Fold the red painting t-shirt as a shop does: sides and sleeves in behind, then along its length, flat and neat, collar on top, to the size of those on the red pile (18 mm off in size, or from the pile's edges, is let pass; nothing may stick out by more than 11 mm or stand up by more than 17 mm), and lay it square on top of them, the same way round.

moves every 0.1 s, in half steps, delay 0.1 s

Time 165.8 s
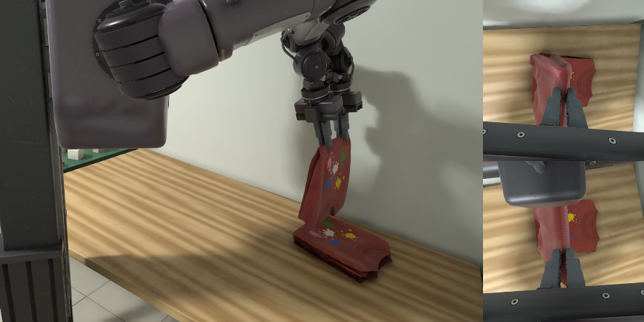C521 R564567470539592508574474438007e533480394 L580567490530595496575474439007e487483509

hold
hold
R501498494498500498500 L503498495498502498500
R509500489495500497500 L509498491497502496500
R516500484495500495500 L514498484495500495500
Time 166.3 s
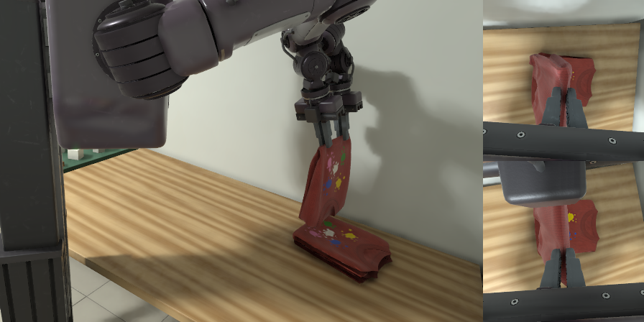C521 R564567470539592508574473438007e532480394 L581567490530595495574473438007e487483509

R521500479495500493500 L521498479493500491500
R529498474493500491500 L529498474492500489500
R532498469490500489500 L532498469492500489500
R536498467490500487500e496496503 L534498467492500487500
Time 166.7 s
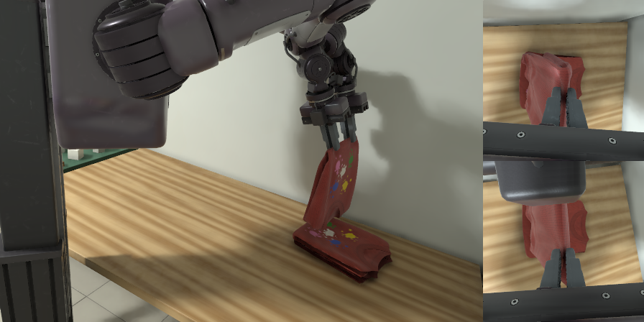C521 R569567466544590504573467440007e532480394 L586567486536593491572466440007e488485509

R537498464490500487500e498498502 L535498465490500487500
R535498465490500487500 L536500467490500487500
R537500464490500487500 L538498466490500487500
R537500464490500487500 L537500464490498487500
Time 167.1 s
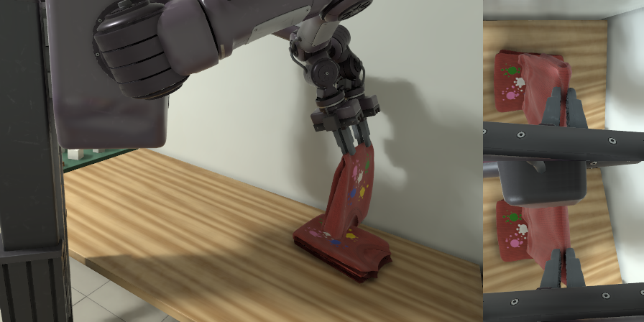C521 R578567458552585497569456443007e532479393 L594567478544589484569456442007e491489507

R538500466490500487500 L535500465490498487500
R536502467490500487500e500504502 L536502467490500487500
R535502465492500487500e500502502 L536502467492500487500
R536502467492500489500 L536502467492500487500
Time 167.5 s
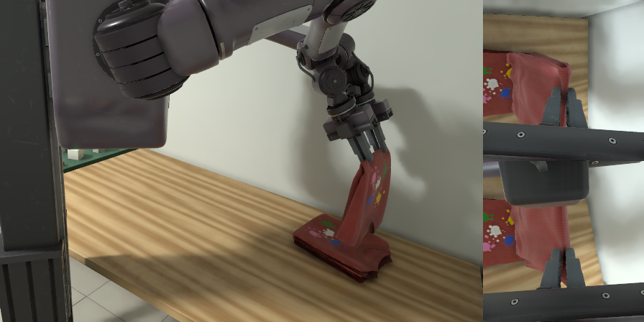C521 R587568451560579491564445447007e533479393 L603568471552583478565445447007e494495503

R538504466492500489500 L536502467490500487500
R537506464492498489500 L536504467492500489500
R535504465492500489500 L535506465492500489500
R536506467492500489500 L535506465492500489500
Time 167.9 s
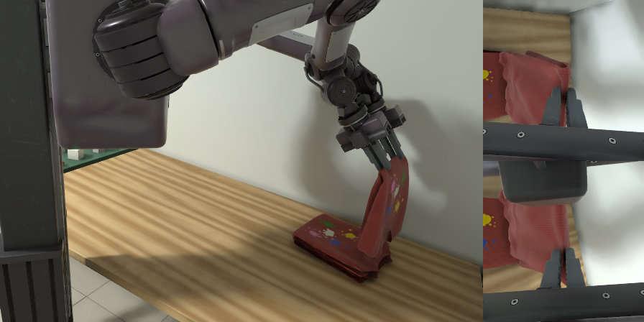C521 R597569443567573486559436451006e534481391 L613569463559576472559436451007e498502496

R536508467493500491500 L534506469492498489500
R534508469493500491500e515528490 L532508469493498491500
R532508471493500491500e515530490 L530510471495500491500
R528508472495500493500e513528490 L525508474495500493500
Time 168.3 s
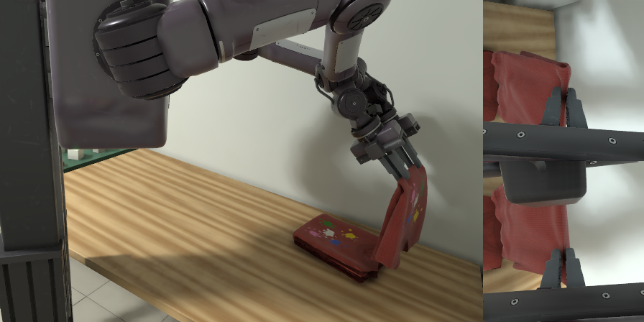C521 R604571437572567483555430455006e536483389 L621571456564570469555430455007e500508488

R521506479495500495500e512528488 L520508481495498495500e506554414
R514504484 L513504490497498494500e502550431
R509502489498500498500 L503496490e496540458
R501500496 L493494495500500498500e496526482
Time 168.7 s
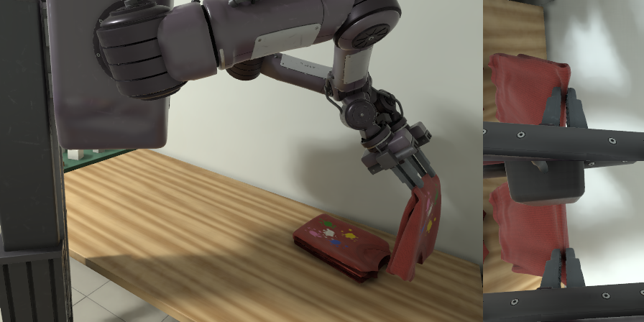C521 R610573431574564480552426457006e538488386 L628574452567567467552426457007e502518472

R496498501500500498500 L488494500
hold
hold
L488498504500500498500
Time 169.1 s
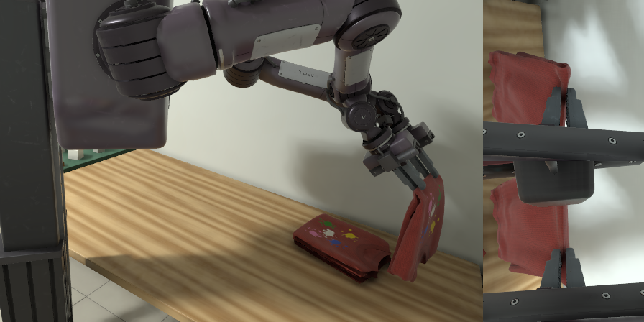C521 R611573431575563480552426457006e538488386 L628573450567566467552426457007e501521470

hold
L486496502
R494496503
hold
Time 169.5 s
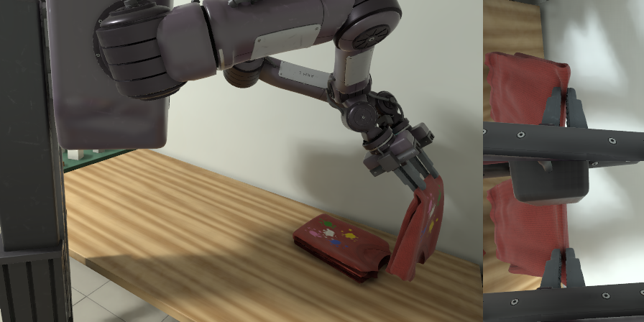C521 R611573431575563480552426457006e538488386 L628574450567566466551426457007e501521470

hold
hold
hold
hold
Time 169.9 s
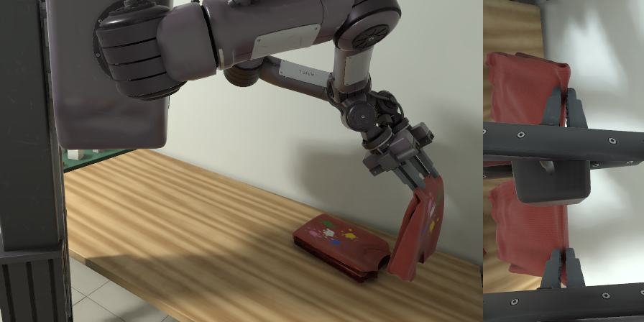C521 R611573431575563480552426457006e538488386 L628573451567566466551426457007e501520470

hold
hold
hold
hold
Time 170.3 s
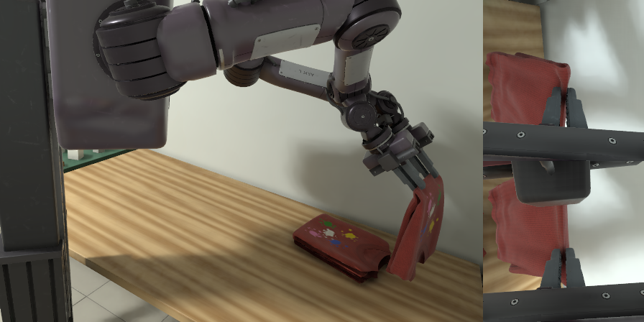C521 R611573431575563480552426457006e538488386 L628573451567566466551426457007e501520470

hold
R496502501 L488500502
R496516501e501524504 L488514502e500526498
R498532500e501542504 L486530500e500540500
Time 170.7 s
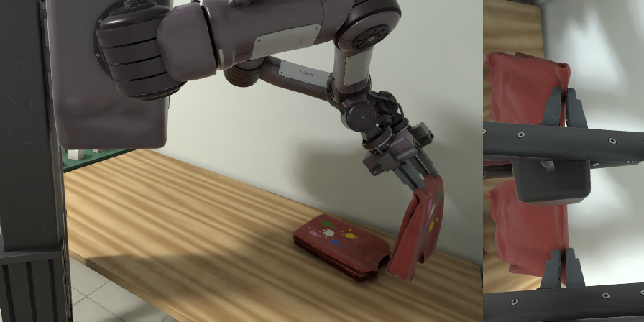C521 R611573431575563480552426457006e538488386 L628574451567566467551426457007e501521470

R498542500e501550504 L488542500e500546502
R498540500e501548504 L490540501e499546504
R496536501e501544504 L488534502e500542502
R496520501e499532504 L488518502e500530500
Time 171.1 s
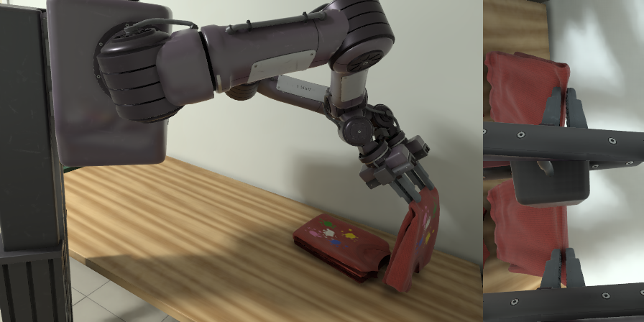C521 R611583431575563480552426457006e538497386 L628583451567566466551426457007e501530470

hold
hold
hold
hold
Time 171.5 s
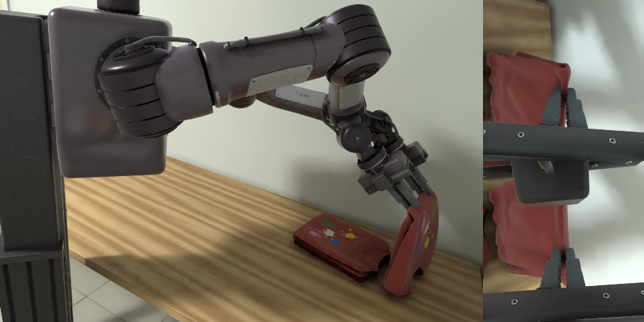C521 R611585431575563480552426457006e538500386 L629586451567566466551426457007e501533470

hold
hold
hold
R494500501 L488496512500496498500e501494506
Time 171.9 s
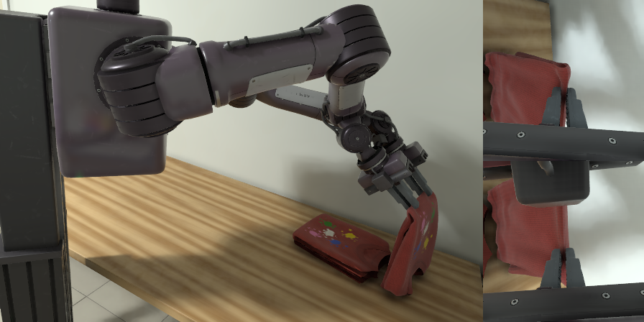C521 R611586431575563480552426457006e538501386 L629586451567566466551426457007e501533470

R492502501 L480496513500498498500e501484510
R488502504 L475492508e501484510
R485500508 L473494508e503490508
R483498510 L468514504500500502500e500502516
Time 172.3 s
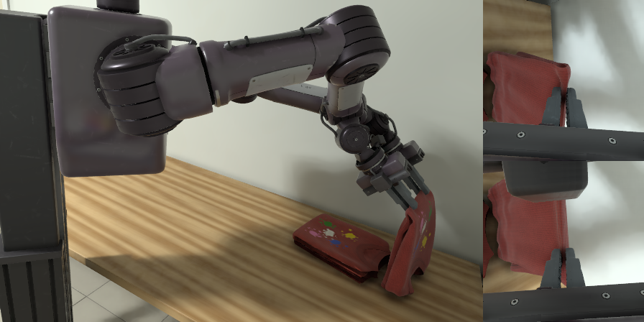C521 R610586432575563480552426457006e538501386 L627586452568565467551425458007e502530471

R481498511 L466526501499500504500e500514542
R482500513 L471502506e493522564
R482500515 L473482520502502498500e490532572
R476500517 L467484525e485538567
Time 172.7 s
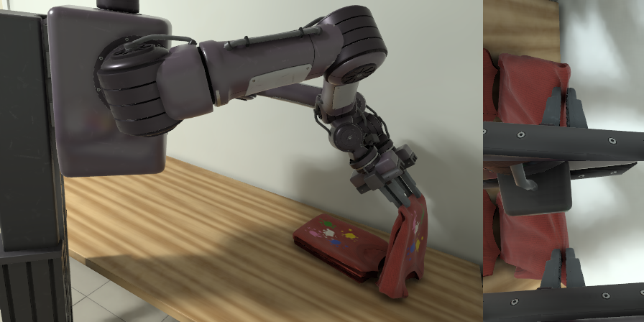C521 R607587434575563480552426457006e538501388 L623588453567567467553426458007e501533481

R471502520500500502500 L465496521500500500500
R470504518 L466500517
R470506516 L468504515500500500500
R470508518502500500500 L470506516
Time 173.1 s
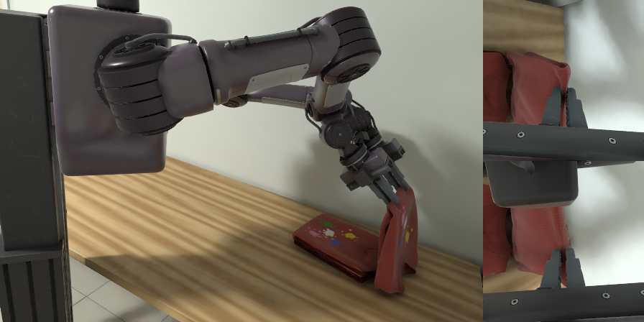C521 R601587438574564480552426457006e537502392 L617587459567567467552427457007e496541496

R473508520 L472506518500500502500
R475510520500500502500 L472508518
R475510520 L472510516
R472512518502500502500 L472514518500500502500
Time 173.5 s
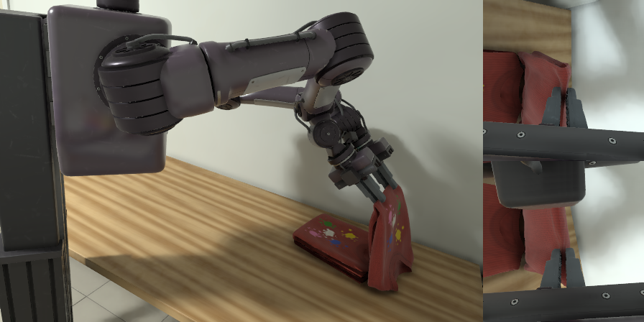C521 R596590443574565481553427457006e536503395 L611589463566568468553427456007e491545503

R472516518502500502500 L472514518
R474516516 L472516516502500502500
R476516517502500502500 L474518518
R476520517 L476518517500502502500
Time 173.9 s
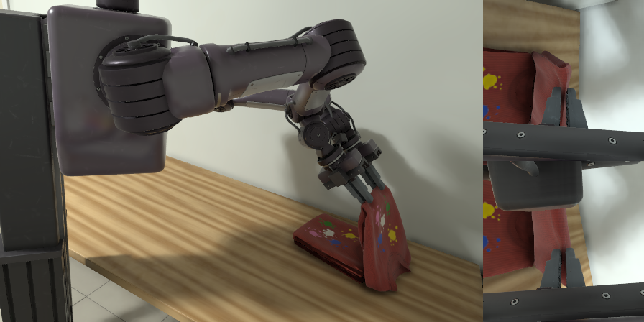C521 R590593447573566482554428456006e535506399 L605593467565569469554428456007e487548509

R476520516500500502500 L474520518500502502500
R474520516500500502500 L474520516502500502500
R474520516502500502500 L476520516502500502500
R476520516502500502500e489512522 L476520516502500502500
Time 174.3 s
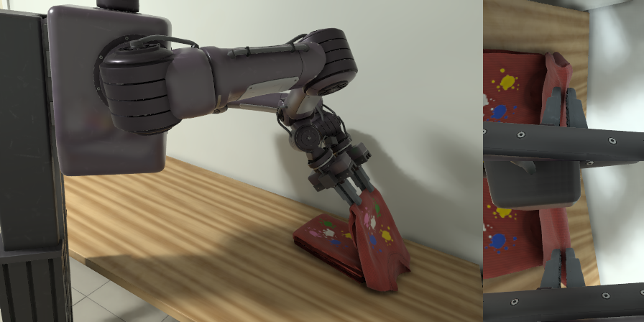C521 R585598451572567482555429455006e534510403 L600598472564570469555430455007e483551513

R478520515503500504500e491516521 L476518516502500502500
R478520515e493522519 L476520516501500504500
R478520513502502502500e491520520 L478520515
R478520515 L480520513502500502500
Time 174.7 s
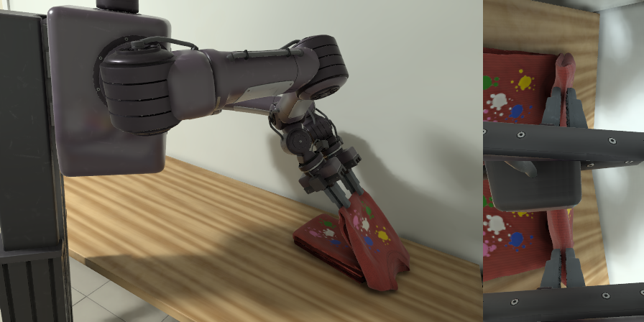C521 R580603455571569483556431454006e532513407 L595603476563572470556431454007e479554517

R478522513502500502500 L478522515
R478522513503500504500 L478522513502502502500
R480522513 L478522513503502504500
R480524513500500502500 L478522513
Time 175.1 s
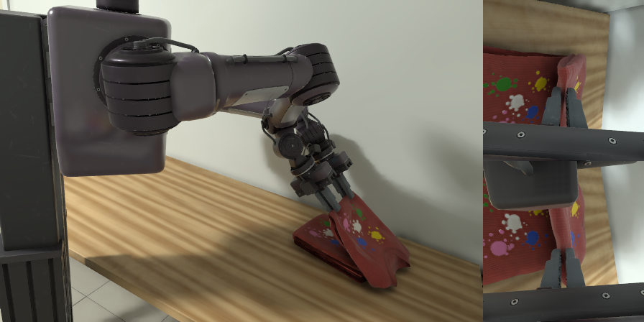C521 R576608459569570484557433453006e530516411 L591608479562573470557433453007e475556519

R480524513502500502500 L480524513
R480522513502500502500 L480522515502500502500
R480522513 L480522513
R479522511500500502500 L480522513500500502500
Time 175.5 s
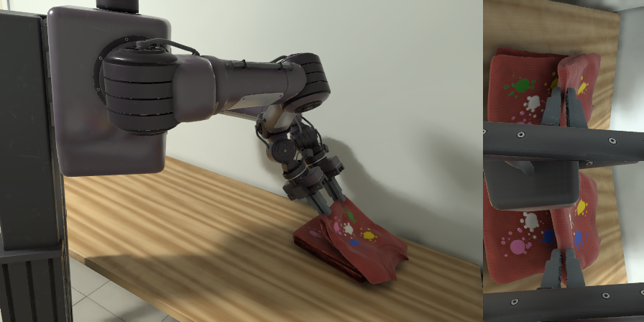C521 R571614463568571484558434452006e528521414 L587613483560574471558434452007e472557522

R479522511 L480524513500500502500
R482522513502500502500 L480522513
R483520510 L479522511502500502500
R483518508e491530507 L483518508
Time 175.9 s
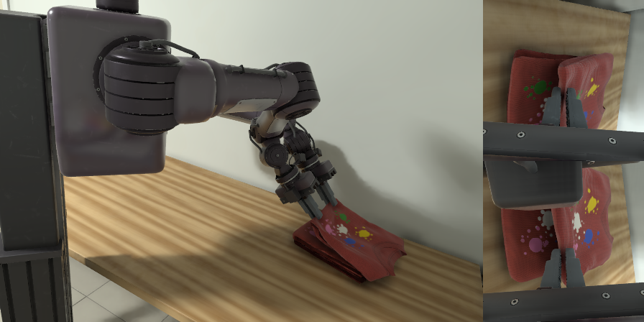C521 R567619466567572484559435452006e525525418 L583619486559575471559435452007e468559524

R485516508e493528505 L487514508
R488514504 L489512506
R490510503 L491510505
R490508503500500502500 L492506503
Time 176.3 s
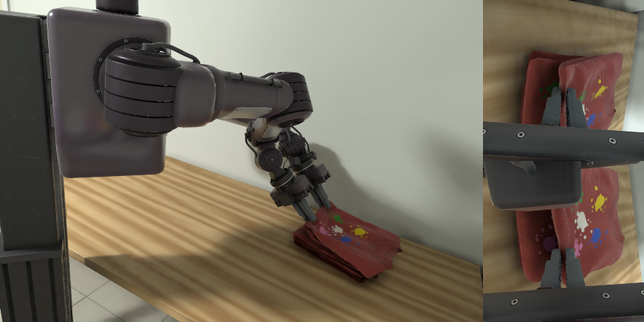C521 R565623468567572485559435452006e523530419 L580623489559576472559436451007e466561525

R494504501 L494504501
hold
hold
hold
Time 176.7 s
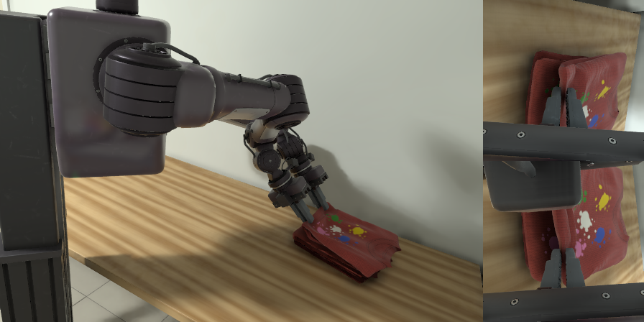C521 R564625469567573485559436452006e522531420 L579624489559576472559436451007e465561525

hold
hold
R499498494 L498496498
hold
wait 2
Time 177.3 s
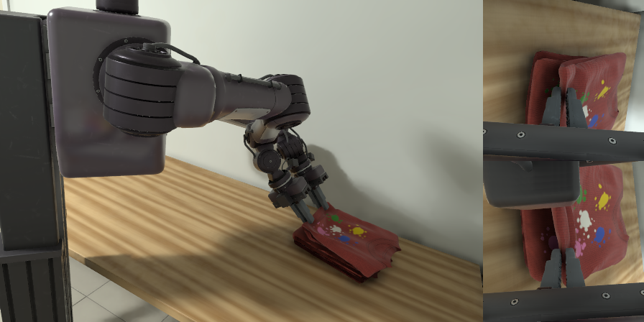C521 R564625469567573485559436452006e522531420 L579624489559576472559436451007e465561525

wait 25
Re501510496
Re506526487
Re508536483
Re506534485
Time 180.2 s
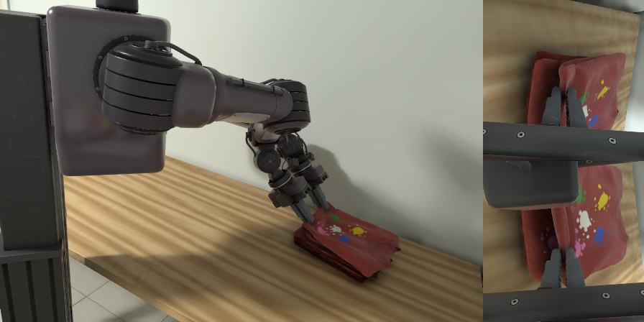C521 R564624469567573485559436452006e524535417 L579624489559576472559436451007e465560525

Re506534483
Re504534483
R498500498
R496500501 L498500500
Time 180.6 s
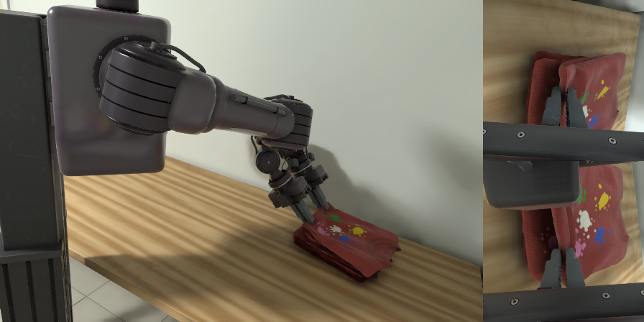C521 R564625469566573485560436452006e525541414 L579624489559576472559436451007e465560525

R493502505 L496504503
R491506505502502500500 L494506503
R491506505 L494508503500502502500
R491506505500500498490 L494508503
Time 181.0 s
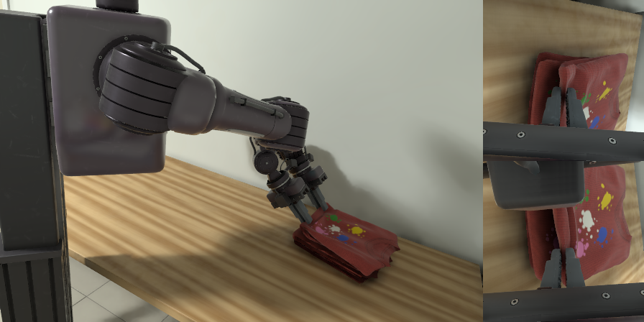C521 R562626470566573484559436451006e524542415 L578625490559576471559436451007e464561525

R493508505500500498500 L496508503
R492508503 L494510503
R492508503 L494510503
R494510503502502502500 L494510503
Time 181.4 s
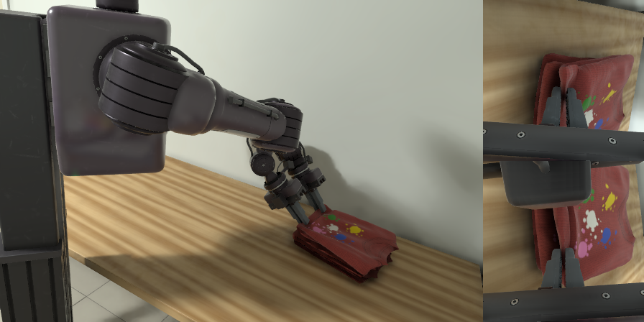C521 R561628472567572484558435451005e521543417 L578628491558576471559436451007e464561525

R494508501 L496508501
R494506501e494514501 L498508500500502500500
Re496514499
hold
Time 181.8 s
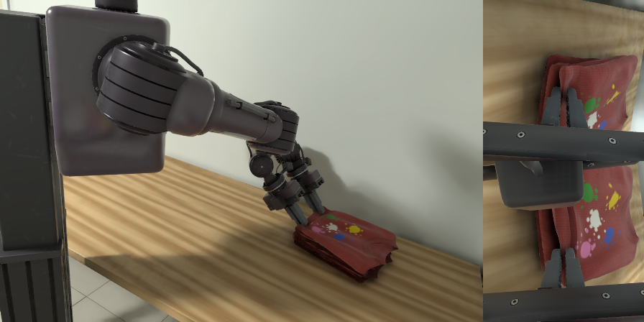C521 R561629472567572484558435450006e520545418 L577630492558576470558436451008e464562525

hold
R498502498502500502510 L498500498502500500506
R496500499502500502514 L498498498504500499512
R496498499 L498498498
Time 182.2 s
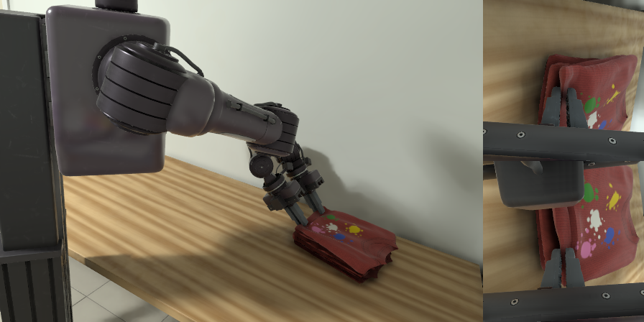C521 R561629472567572484558435450006e520546418 L577629492559576471558436450008e464562525

R496496499501500504517 L500494498500500502509
R496496499 L500490498
R497492496 L498492498
R497494496502500500500 L496494499
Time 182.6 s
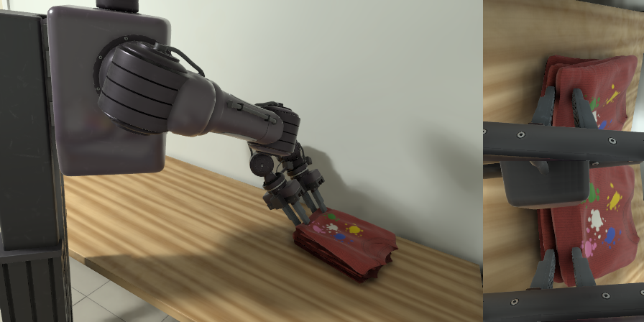C521 R560629473566573484559436450023e520545418 L577629492558576471559436450023e464561525

R498496498
R496494499 L496494501
R492492501502500502500 L492492503502498500500
R491490505 L489490506504498501500
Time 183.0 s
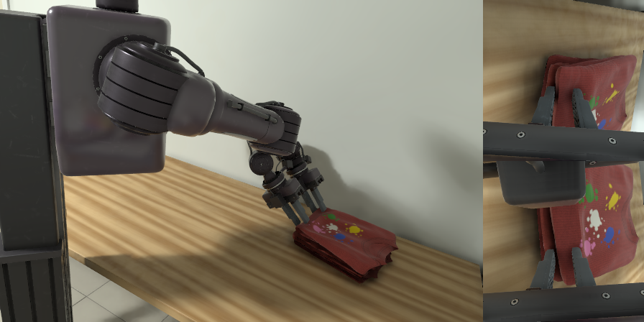C521 R560628473566574484559437450023e520545417 L577628493558576471559437450023e463561526

R489486506503500504500 L487488506505500503500
R487482506505500505500 L487482508503502506500
R487480506505500505500e507476503 L487480508505500505500
R490478503507500507500e510468503 L490478503507500505500
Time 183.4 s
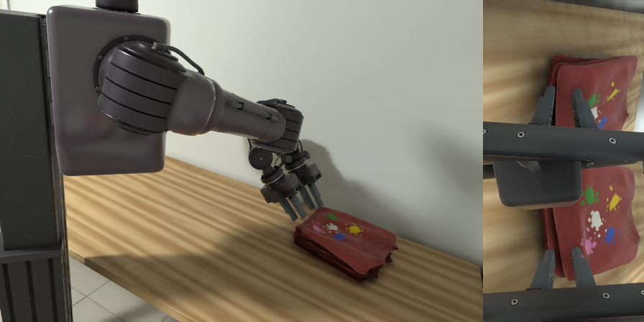C521 R557625475563576487561440448023e521544417 L574625495555579474561440448023e462559527

R494474501507500509509e519470489 L492474501507500509507
R497468494510500513500e529470476 L496466499508500511500
R499462492512500516521e536464467 L499462494510500513519
R498460488512500516500e535462463 L499460494512498514500
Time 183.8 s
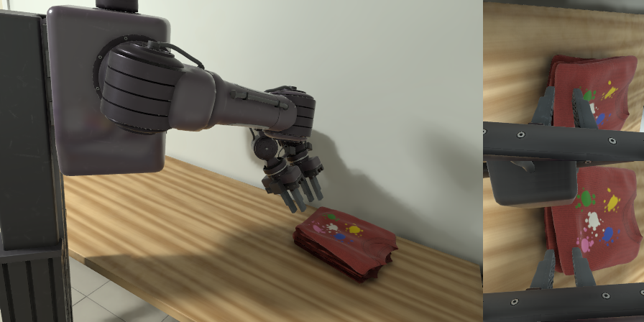C521 R556619476557582492566449444024e526536414 L573619496550584478565447445028e464556528

R498462486512498516523e533458461 L501460494512498514518
R498464488512498516500e529458462 L501464494512498512500
R500468488510500517509e522460467 L501468492512500512509
R502470486508502515500 L503470492510500513500
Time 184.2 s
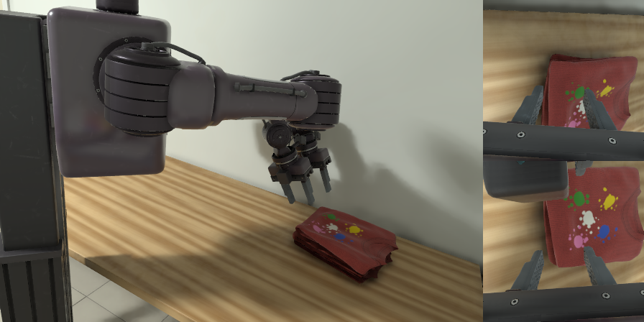C521 R556611473546589501572463441060e534527405 L573611495541590487570459442060e472550526

R503474481508502513509 L507472489510500513509
R507476479508500513500e515462466 L510474484510500513500
R511476476508500513510e512448468 L516474482510500511510
R512476474506502515500e513472460 L517476479508500511500
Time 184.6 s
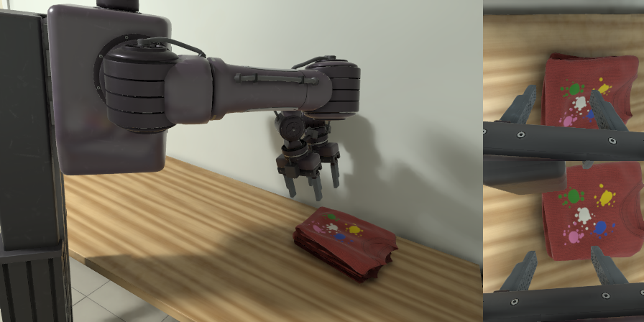C521 R558605470537593506574474438078e538519397 L576605492533594494574471439078e481543519

R514478470506502515509e514490458 L519478477508500511509
R518478469506500513500 L525476474510500511500
R520480467504500512507 L525480474510500511507
R520484467504500512500 L525482474507500509500
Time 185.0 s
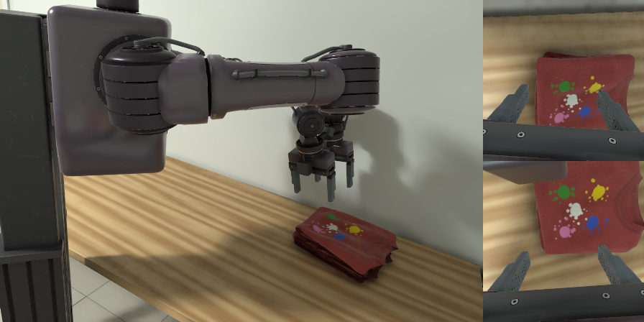C521 R562601464526596510576485437097e541514387 L581601488524597500576481437097e492536508

R516488469503500510506 L523486475505500507506
R511492476501500506500 L516490482505500505500
R508492485501500504500 L511490490
R505494489501502504500 L518482496501498496500e515478437
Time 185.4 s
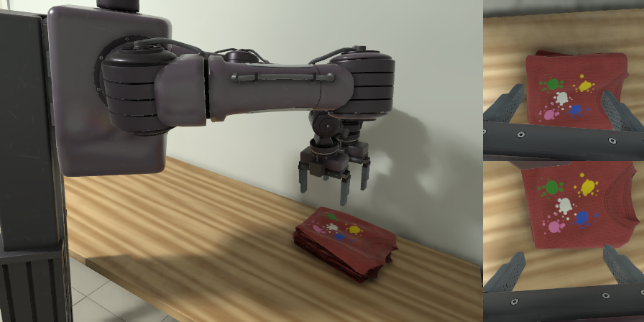C521 R566598458520597512577491437104e542514379 L587598483519598503576488437104e500527490

R507496489501502504504 L507492493502500500504e507486449
R506496487 L495508480503502506500e503504475
R508494485501500504500e499490494 L497508480503502508500e497528508
R508496487e499488496 L497498492503498508500e496530515
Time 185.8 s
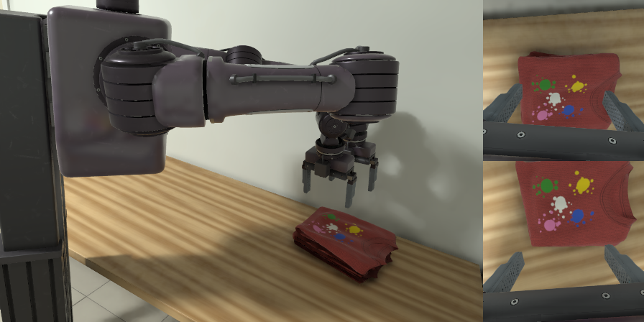C521 R567598455518598512577494436108e543514376 L591597480519598505576489436108e502524480

R507496491500500502500 L496494501e501510504
R501498492 L496496499500498502500e501498496
hold
hold
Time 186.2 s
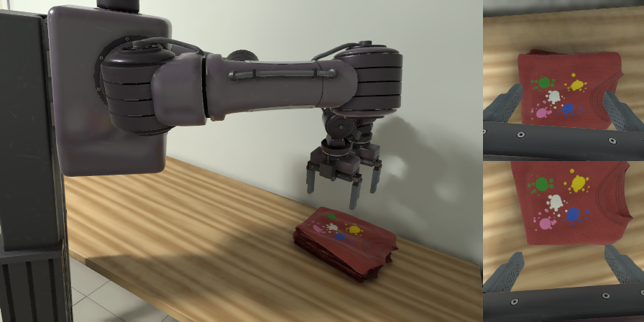C521 R569597453516598512577495436108e543512374 L591597479514599506577492437108e501527481

L494496501
hold
hold
hold
hold
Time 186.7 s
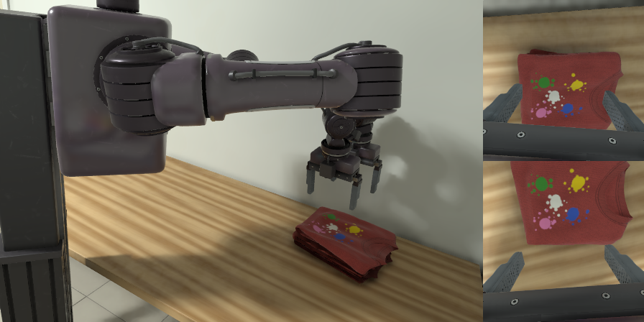C521 R569597453516598512577495436108e543512374 L591597479515599506577492437108e501527481

R496498501
R496498503
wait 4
R496500501 L492498501
R496500503 L490498503 B500500499
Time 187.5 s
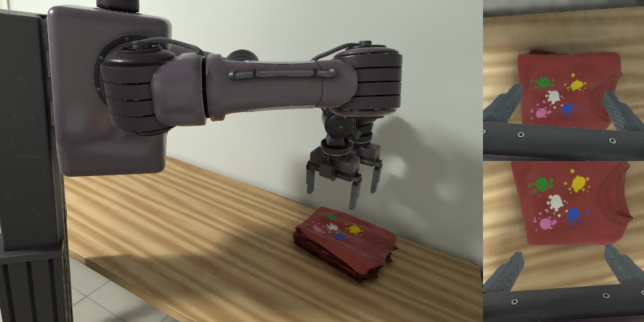C521 R569597453516598512577495436108e543512375 L591597479515599506577492437108e501527481

R497498505500498500500 L491498505 B500500498
R497498507 L491498507 B500499497
R495498509 L489498508500498500500 B499499497
R495498507 L489498508 B499499497
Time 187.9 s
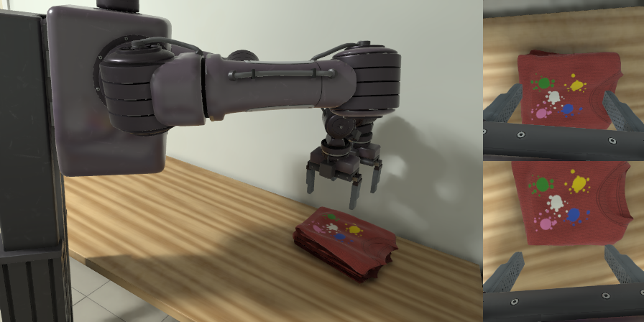C521 R569597453516598512577495436108e543512375 L592597479515599506577492436108e502528481

R495498509500498500500 L487498510500498498500 B499500496
R495498511 L488498514 B500500495
R494500513500498500500 L488498516500498500500 B500499495
R494500515500498500500 L488498516 B499499495
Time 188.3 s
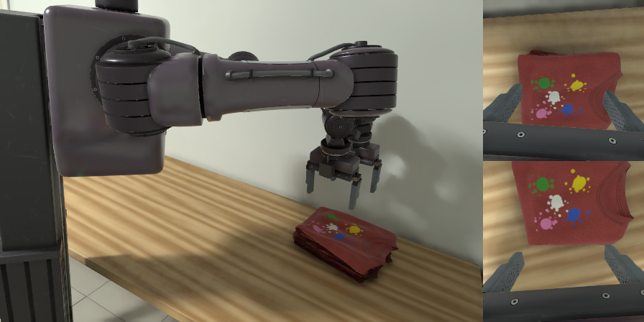C521 R569597453516598512577496436108e542512375 L591597480515599506577492436108e502529482

R496498513500496500500 L486498514500498500500 B499499494
R494496513 L484498516500496500500 B499499493
R494498517500498500500 L486498518 B499498493
R494500517500498500500 L487498520500496500500 B499498492
